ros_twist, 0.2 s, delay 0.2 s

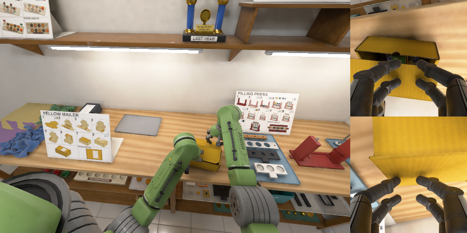R 624 -74 156, 24 4 -97, 5 100 6, 25, tips 18 -21 147, 18 21 146, -18 21 147, -18 -21 147. L 501 35 152, 46 -9 -89, 2 100 -10, 25, tips 18 21 146, 18 -21 146, -18 -21 146, -18 21 146. Base. Camera 115 22 754, 72 19 -66, 26 -97 0

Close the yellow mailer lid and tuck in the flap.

right_twist: {linear: {x: -0.006, y: -0.002, z: -0.008}, angular: {x: 0.00, y: 0.00, z: 0.00}}
right_gripper: {position: 0.026}
right_thumb: {thumb_x: 0.000, thumb_y: 0.000, thumb_z: 0.000}
right_index: {index_x: 0.000, index_y: 0.000, index_z: 0.000}
right_middle: {middle_x: 0.000, middle_y: 0.000, middle_z: 0.000}
right_ring: {ring_x: 0.000, ring_y: 0.000, ring_z: 0.000}
left_twist: {linear: {x: 0.015, y: 0.001, z: -0.036}, angular: {x: 0.00, y: 0.00, z: 0.00}}
left_gripper: {position: 0.026}
left_thumb: {thumb_x: 0.000, thumb_y: 0.000, thumb_z: 0.000}
left_index: {index_x: 0.000, index_y: 0.000, index_z: 0.000}
left_middle: {middle_x: 0.000, middle_y: 0.000, middle_z: 0.000}
left_ring: {ring_x: 0.000, ring_y: 0.000, ring_z: 0.000}
cmd_vel: {linear: {x: 0.000, y: 0.000}, angular: {z: 0.00}}
